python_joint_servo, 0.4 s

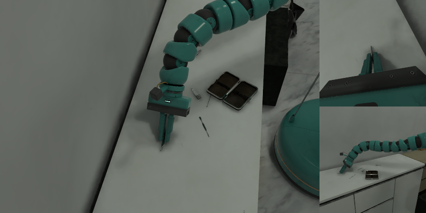R joints 8 23 -2 5 29 -21 -52, 901 -112 16, 49 42 -76, 65 -76 0, 7. Torso joints 660. Camera 1141 345 802, -29 -55 -78, -84 53 -7
arm.servo_j([0.135, 0.409, -0.035, 0.090, 0.508, -0.368, -0.901])
arm.gripper.move(0.007)
torso.move(0.660)

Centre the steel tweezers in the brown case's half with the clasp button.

arm.servo_j([0.126, 0.401, -0.028, 0.126, 0.487, -0.404, -0.842])
arm.gripper.move(0.008)
